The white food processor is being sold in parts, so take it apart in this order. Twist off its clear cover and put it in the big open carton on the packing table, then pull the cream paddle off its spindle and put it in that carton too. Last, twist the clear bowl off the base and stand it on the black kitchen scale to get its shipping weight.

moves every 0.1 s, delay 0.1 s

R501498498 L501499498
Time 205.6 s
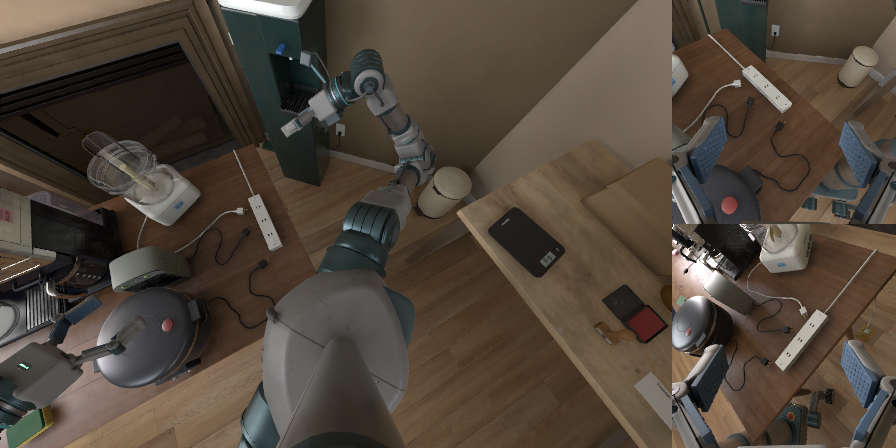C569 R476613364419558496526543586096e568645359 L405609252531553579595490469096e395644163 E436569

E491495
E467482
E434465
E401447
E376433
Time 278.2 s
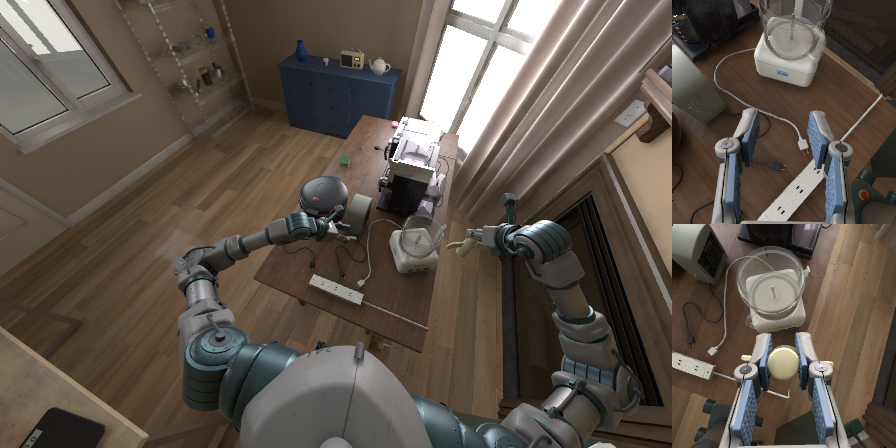C554 R607638343503579561600500495020e638641254 L509669368573562529537500407044e395647319 E517554

L456479505
L467484503
L479489501
L490494501
hold
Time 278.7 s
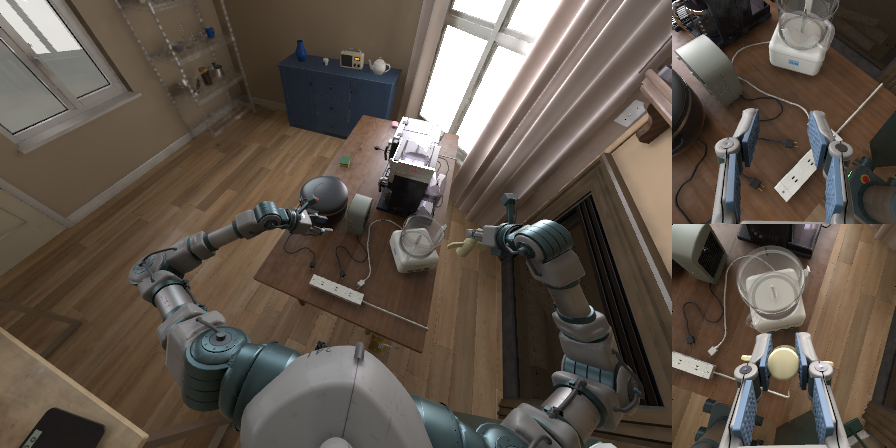C554 R607638343503579561600500495020e639641254 L492661369573562529537500407044e385638311 E517554

hold
hold
hold
L500498498501500499500
R500499497
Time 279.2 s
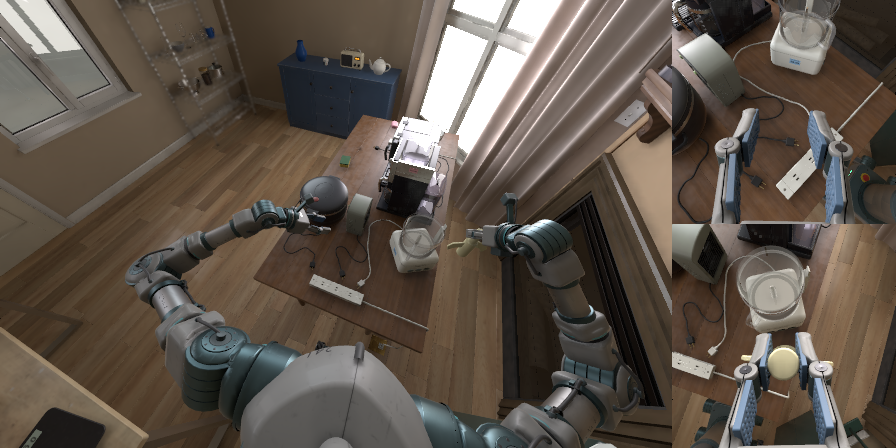C554 R607638343503579561600500495020e638641254 L492661370573562529537500407044e385638311 E517554

R501499497
hold
hold
hold
E493500
E471498
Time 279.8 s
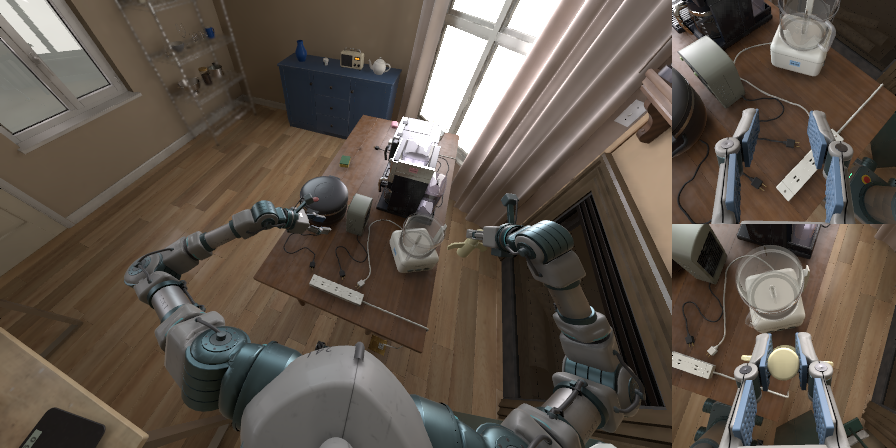C554 R607638343503579561600500495020e638641254 L491661370573561530537500407044e385638311 E517554

E439495
E404493
E378491
E364489
E364489
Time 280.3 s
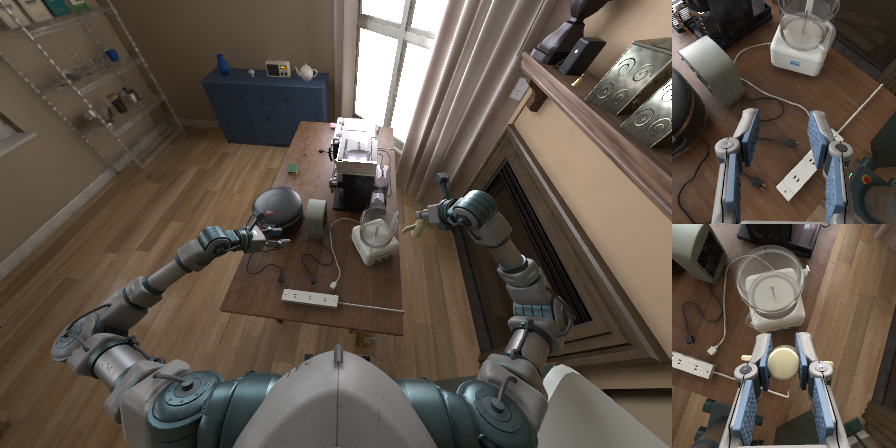C552 R554638375478579557593500536020e619642306 L437661353555561557572500430044e364638255 E494552

E379490
E407493
E444496
hold
hold
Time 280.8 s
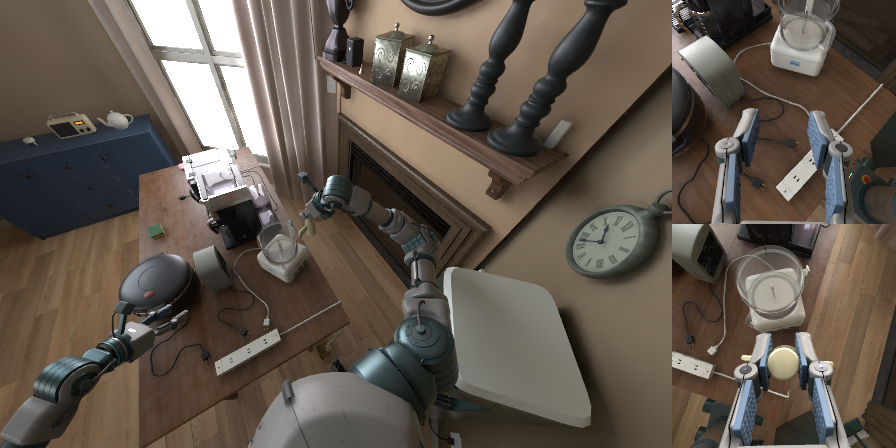C550 R474639380452579538562500579020e565642355 L385662302518561577597500477044e372639180 E463550

hold
hold
hold
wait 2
B500505506
B498513517
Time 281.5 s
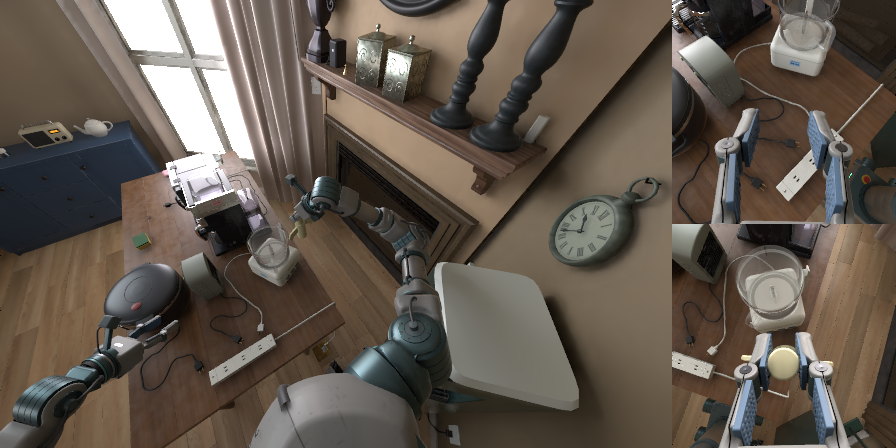C550 R471639380451579537560500580020e562642355 L384662299517561577598500479044e372639177 E462549

B497522530
B495531542
B494539552
B493545561
B492550568
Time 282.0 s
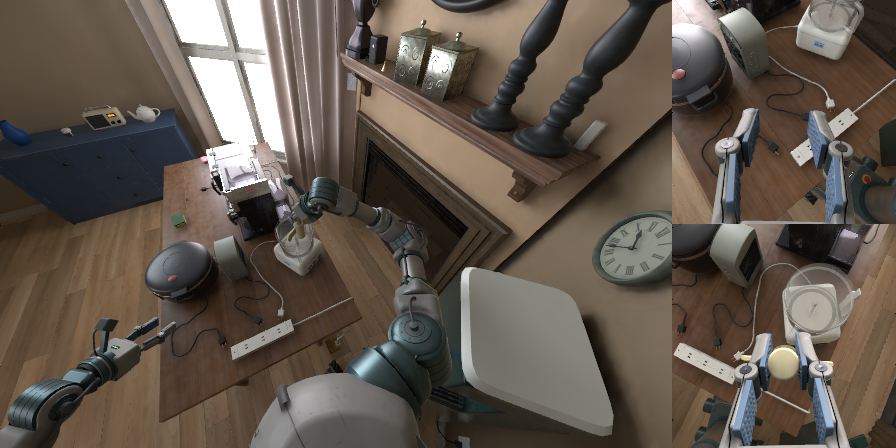C550 R469639377451579537560500580020e558642353 L382662297516562577598500479044e370638173 E462549

L499499496500500500500 B491553573
B490555577
B489555578
B489554577
B490552574
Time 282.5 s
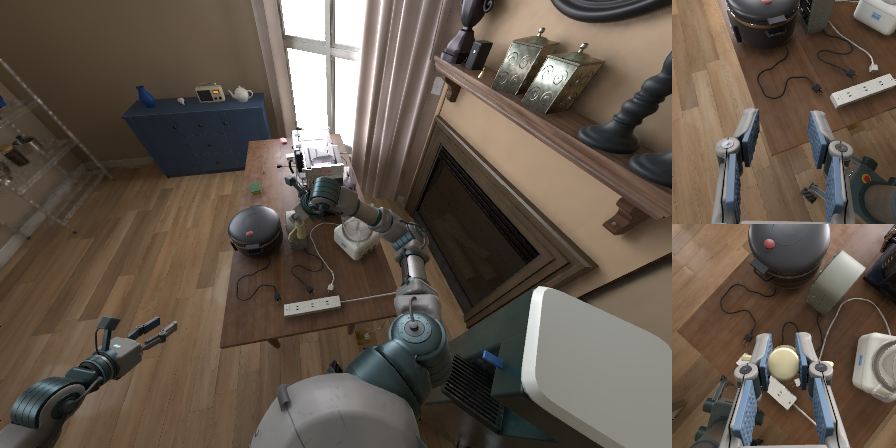C550 R471639379451579537560500580020e563642356 L385662299517562577598500479044e374639177 E462549

B491549569
R503499501500500501500 L503498501 B492545562
B494538552
B496531542
B497522531
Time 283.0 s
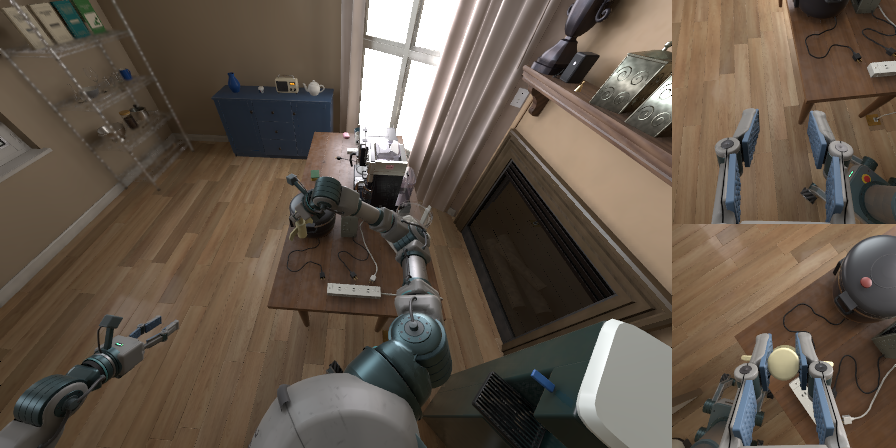C550 R473639381451579537561499580020e566642358 L386662300517561577598500479044e375639181 E462549

B498513518
B500504508
B503500505
B507499510
B511499518
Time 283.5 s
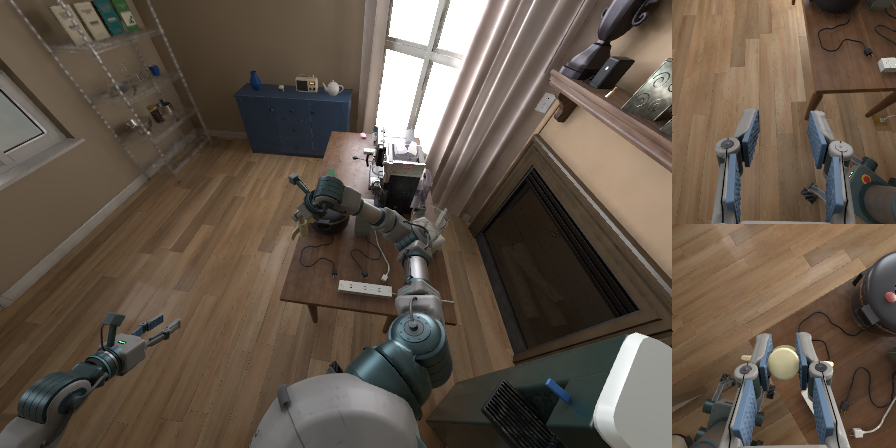C550 R473639381451579537561500580020e565643357 L386662301516562577598501479044e373640181 E462549

B516499526
B521499532
B525499539
R498498498 B529498545
B533497551
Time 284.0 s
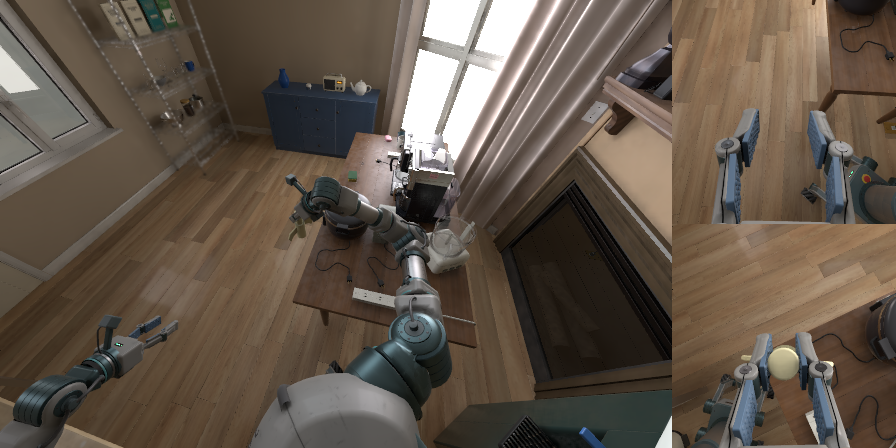C550 R471639380451579537560500580020e562643356 L384662299516562577598500479044e372639178 E462549

B536496557
B539496563
B542497567
B545497571
B547498575
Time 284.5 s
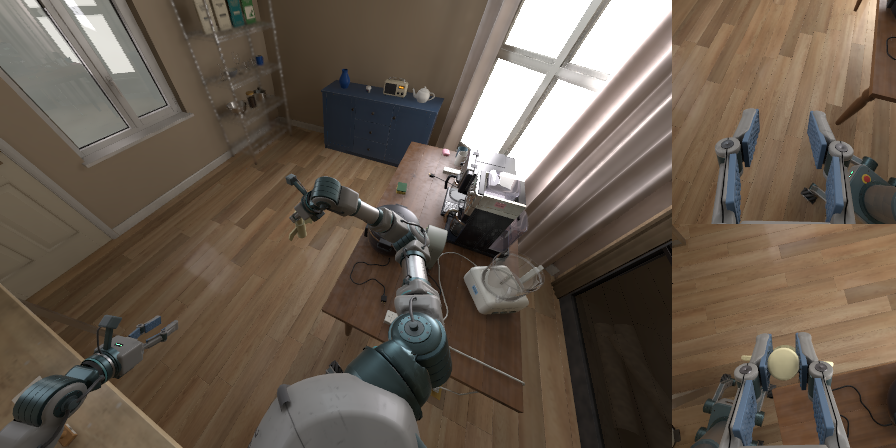C550 R471639380451579537560500580020e562642355 L384662299516562577598501479044e372639178 E462549

B549498578
B551498581
B552497583
B553497584
B554497585
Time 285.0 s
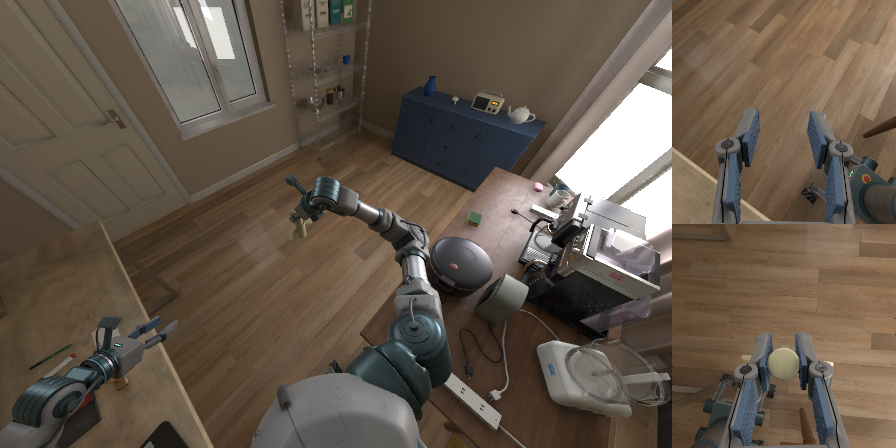C550 R471639379451579537560500580020e562642355 L384662299516562577598500479044e372639177 E462549

B554498586
B553498585
B553498583
B552497582
B550497580
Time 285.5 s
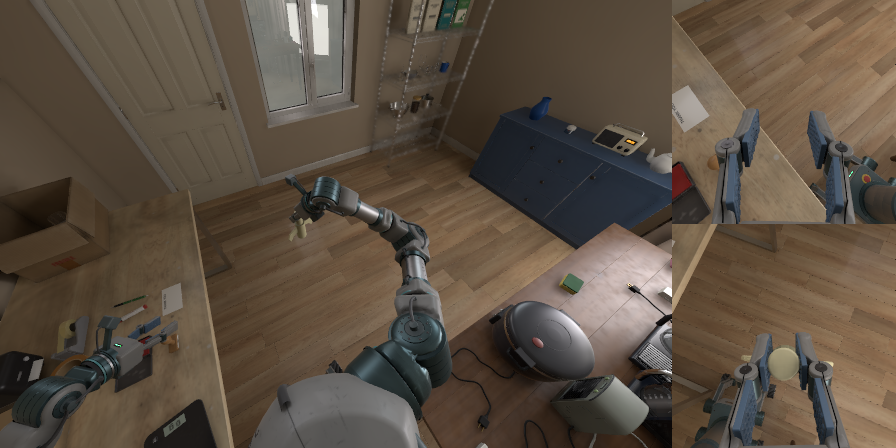C550 R471639379451579537560500580020e562642355 L384662299516562577598500479044e372639177 E462549

B548497577
B546498573
B543498569
B541497565
B538497560
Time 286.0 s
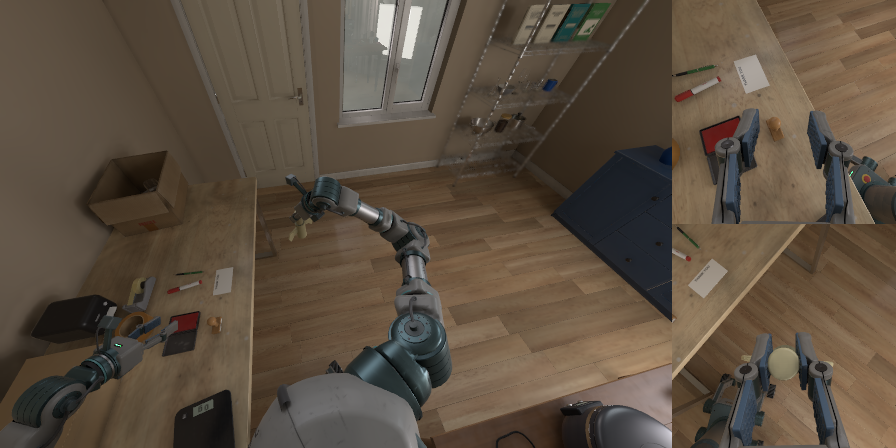C550 R471639379451579537560500580020e562642355 L384662299517562577598500479044e373639177 E462549

B534497554
B530498548
B527498543
B523498536
B518498530
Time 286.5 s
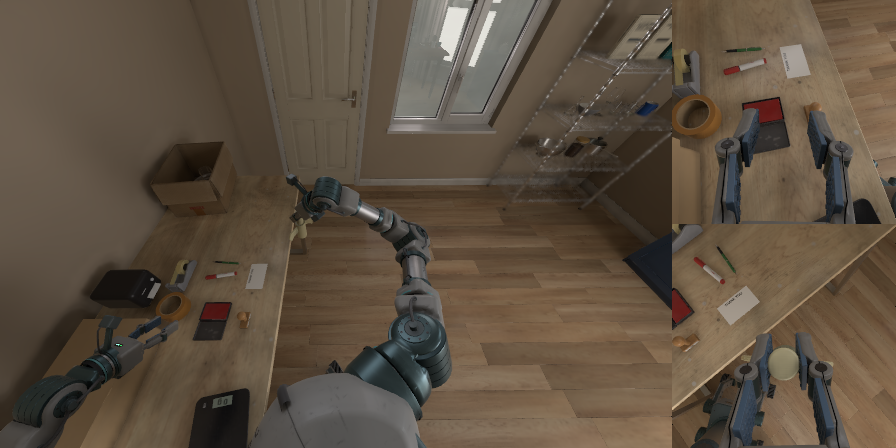C550 R471639379451579537561500580020e563642355 L384662299517562577598500479044e373639177 E462549

B514499523
B510499515
B505499508
hold
B500496503
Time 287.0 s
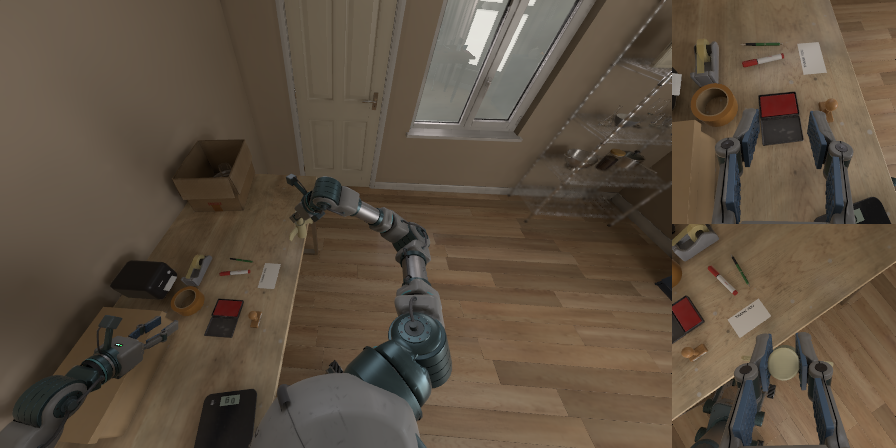C550 R472639380451579537561500580020e564642355 L385662299517562577598500479044e373639177 E462549

B501491507
B502485512
B503481516
B503476520
B504472524
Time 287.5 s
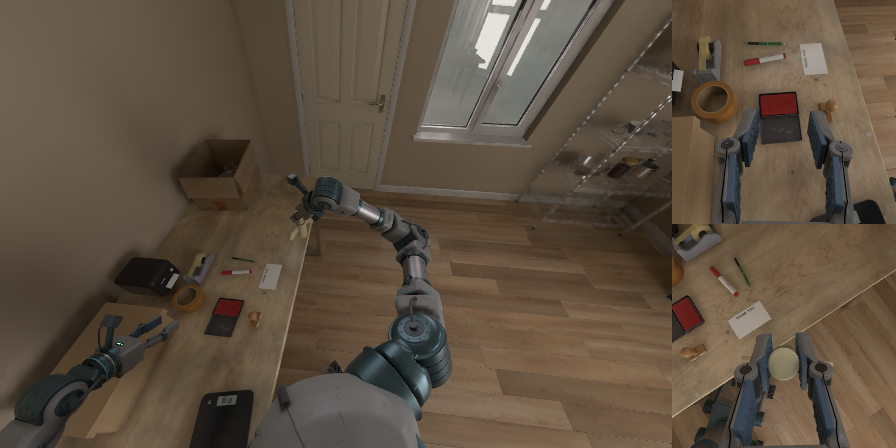C550 R472639381451579537560500580020e566642357 L385662300517562577598500479044e375639180 E462549

B505468528
B506464531
B506459535
B507455538
B508452542
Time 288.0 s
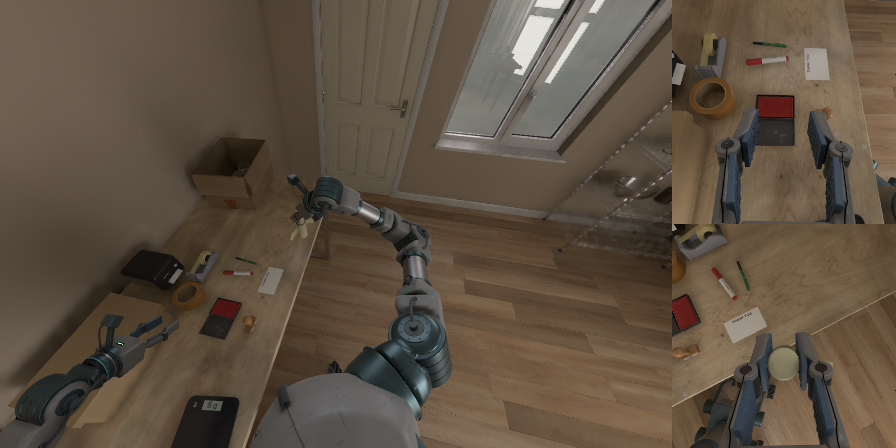C550 R472639381451579537561500580020e565642357 L385662300517561577598500479044e374639180 E462549

B509448545
B510445548
B510441550
B511439552
B512436555
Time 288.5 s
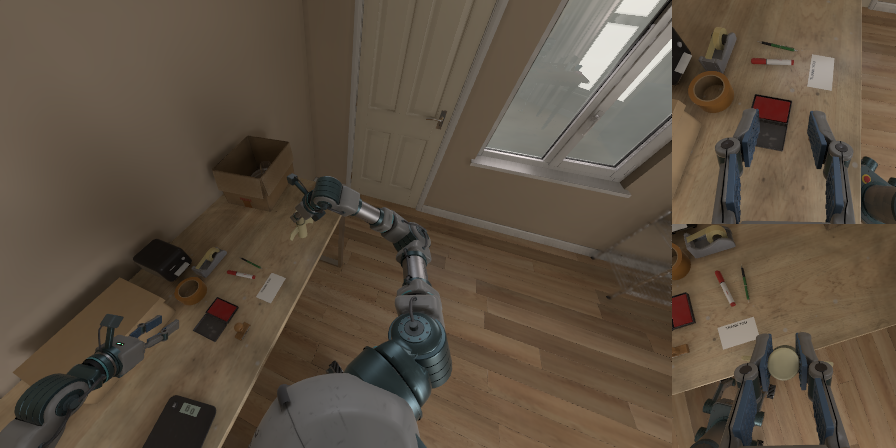C550 R472639381451579537561500580020e564642357 L385662300517561577598500479044e374639180 E462549

B512434557
B512432559
B513430561
B514428562
B514427563
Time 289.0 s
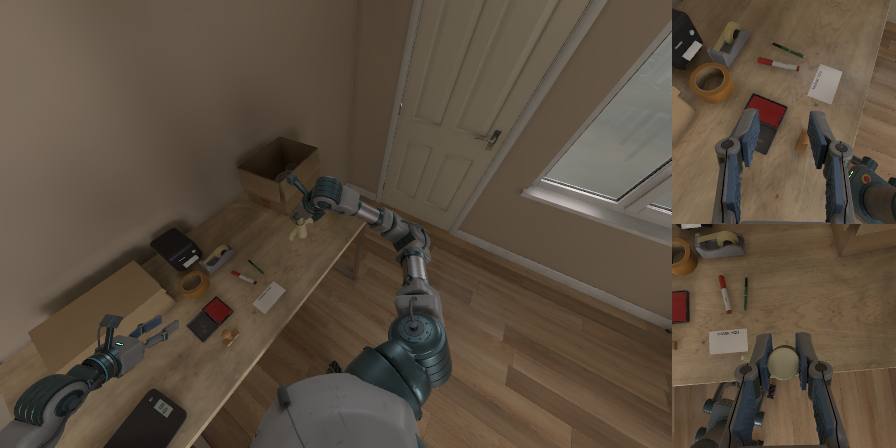C550 R472639380451579537560500580020e564642357 L385662300517561577598500479044e373639179 E462549

B514427564
B514426564
B514426564
B514425564
B514426564
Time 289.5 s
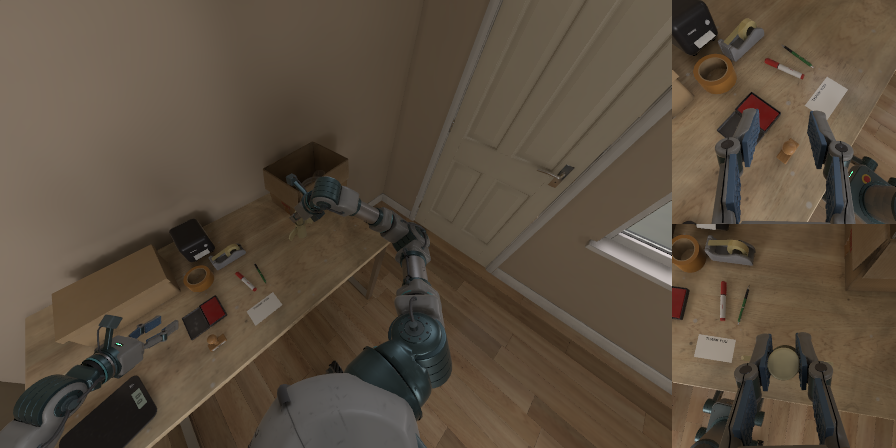C550 R471639380451579537560500580020e563642356 L384662300517561577598500479044e373639179 E462549

B513427563
B513428563
B513428562
B513430561
B513432558
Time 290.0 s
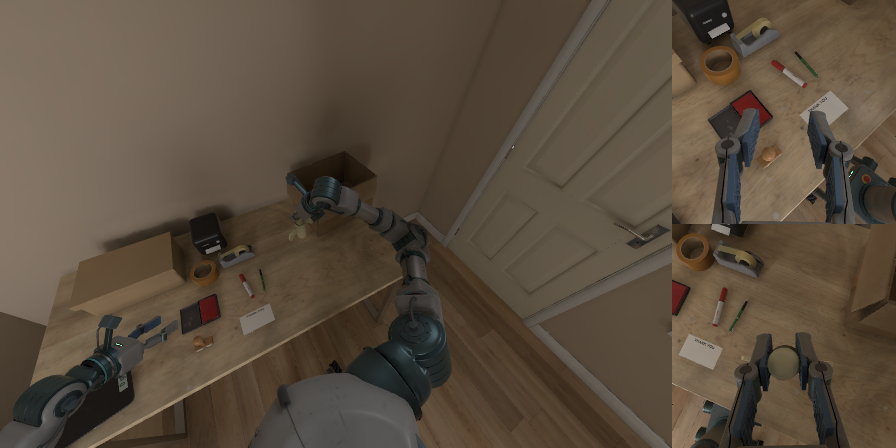C550 R471639380451579537561500580020e562642356 L384662299516562577598500479044e372639178 E462549

B512434557
B512436555
B511439553
B510442550
B509445547
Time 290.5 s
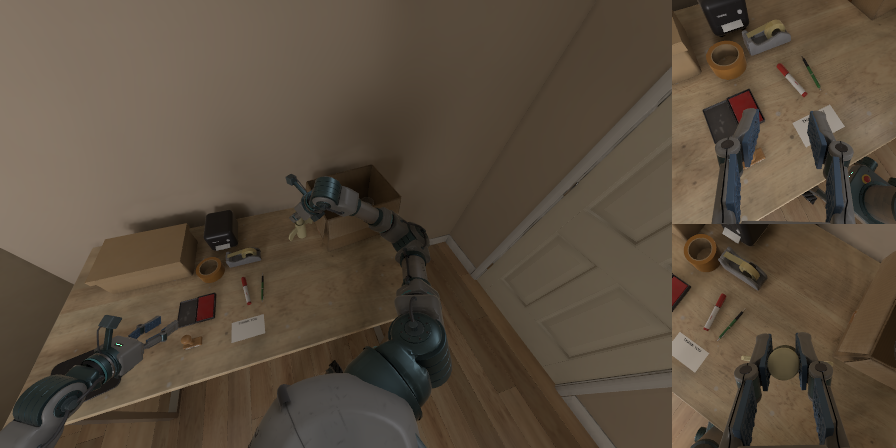C550 R471639380451579537560500580020e562642355 L384662299516562577598501479044e372639177 E462549

B509449544
B508452542
B507456538
B507459535
B506464531
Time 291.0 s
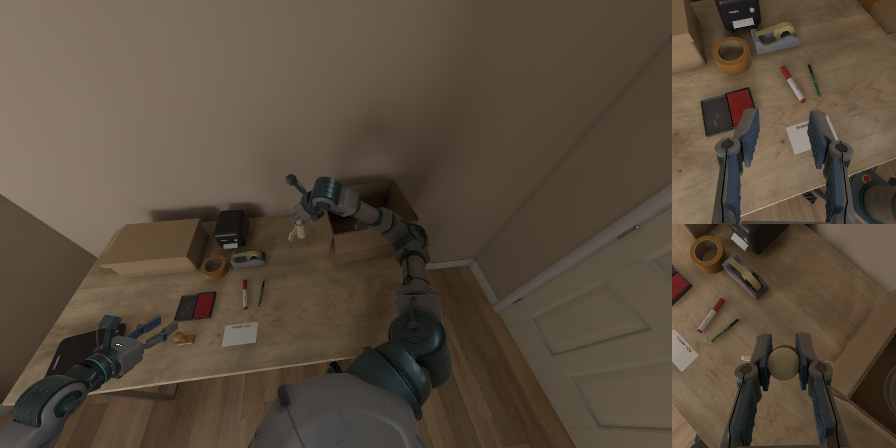C550 R471639379451579537560500580020e562642355 L384662299516562577598500479044e372639177 E462549

B505468527
B504473523
B504477520
B503482516
B502487512
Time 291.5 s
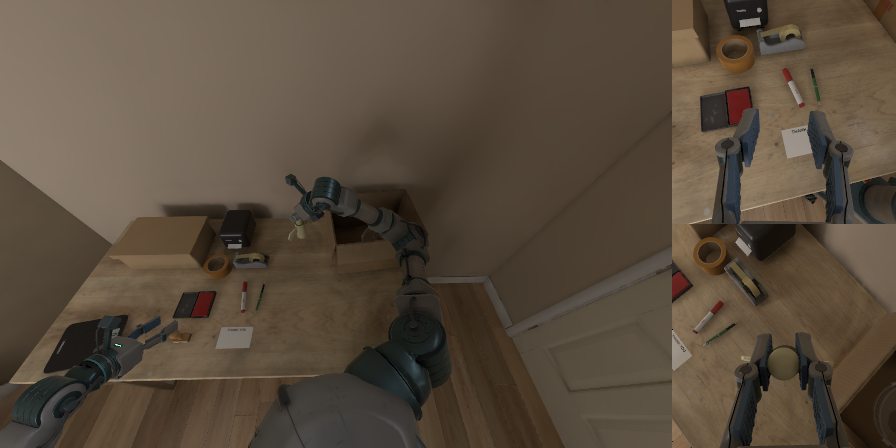C550 R470639379451579537560500580020e561642355 L383662299516562577598501479044e372639177 E462549

B501491508
hold
hold
hold
hold
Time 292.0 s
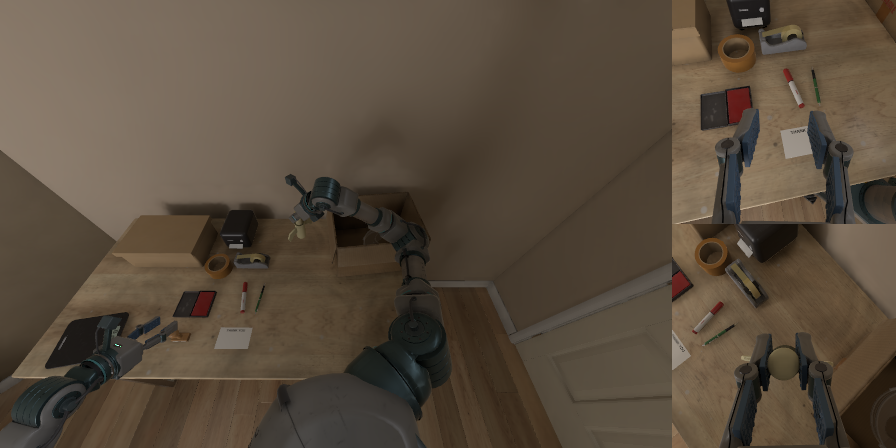C550 R471639379451579537560500580020e562642355 L384662299516562577598500479044e372639177 E462549

hold
hold
hold
hold
hold
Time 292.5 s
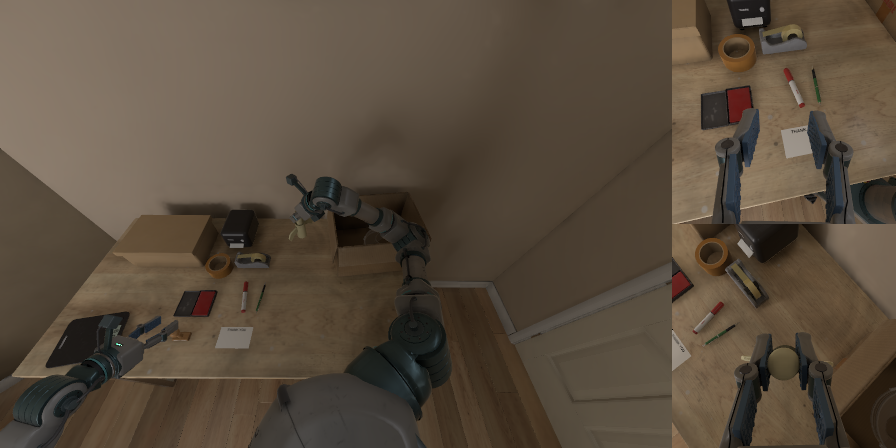C550 R471639380451579537560500580020e563642356 L384662299517562577598500479044e373639178 E462549

hold
R507499504
R514499511
R524500521
R533500529
R539500533
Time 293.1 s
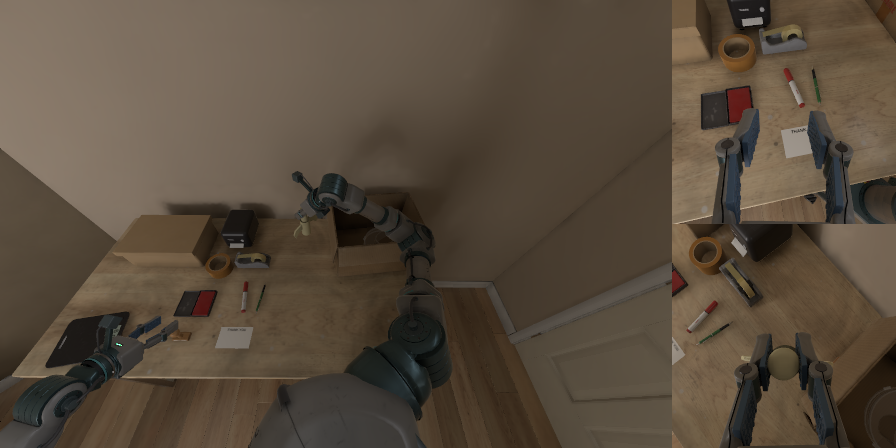C550 R478640387451579537560500580020e572641354 L384662299517562577598500479044e373639178 E462549

R540501535
R540501535
R540500535
R540500535
R539501535
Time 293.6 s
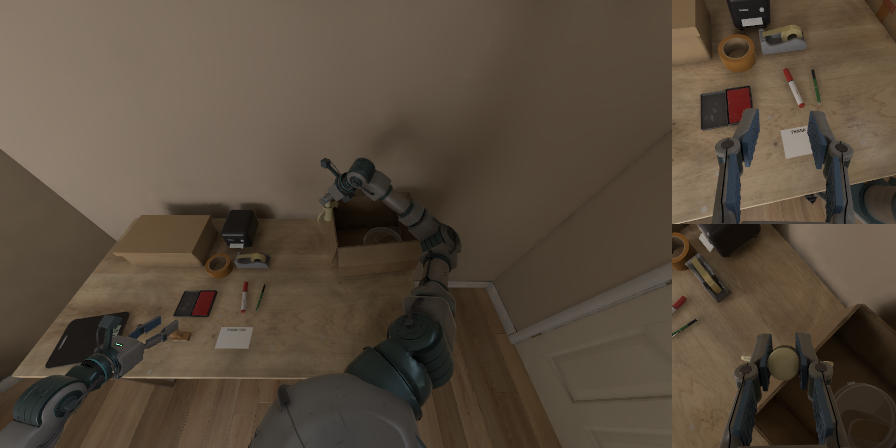C550 R499640406451579537560501580020e586636348 L384662299517562577598500479044e373639178 E462549

R538500534
R535500531
R526499523501500499500
R516499513
R508498505
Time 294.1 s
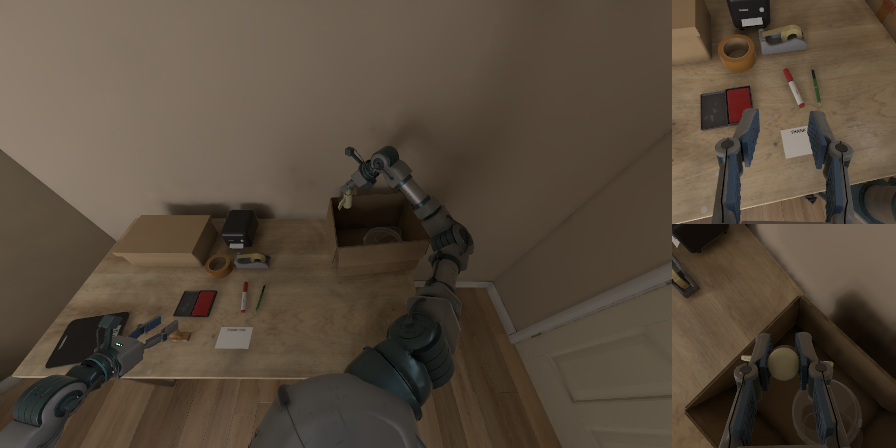C550 R516641422451579537560500580020e589634346 L384662299516562577598500479044e372639178 E462549

R502498500500500500500
hold
hold
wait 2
R499498497
R498498497
